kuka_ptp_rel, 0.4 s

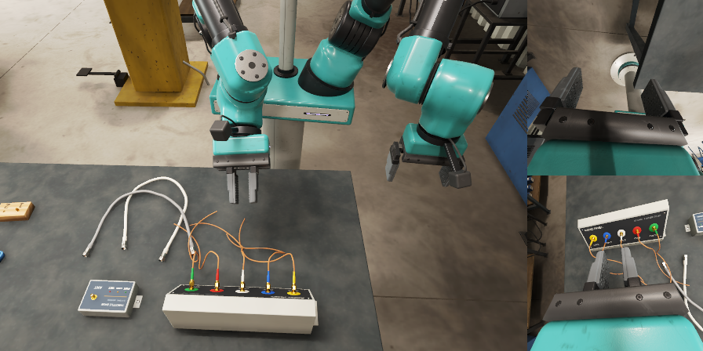R joints -23 40 97 72 -23 107, 698 -9 185, 80 14 -58, 13 -99 -7, 22. L joints -2 26 112 -28 46 22, 566 314 149, 0 0 -100, 0 -100 0, 94. Camera 1048 82 633, -67 -10 -74, -14 99 -1

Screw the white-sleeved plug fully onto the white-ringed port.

END
